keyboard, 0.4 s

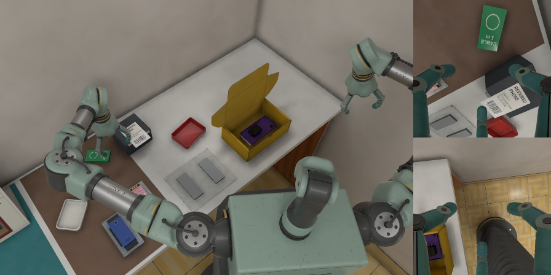R 507 899 752, 29 95 10, 6 8 -100, 85, tips 0 -51 147, 43 25 147, -43 25 147. L -341 1072 704, 1 100 0, -62 1 79, 90, tips 0 53 146, 45 -27 146, -46 -27 146. Base. Camera 1195, 0 83 56, 100 0 0

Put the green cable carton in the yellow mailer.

L> a47 f3 w6 e7
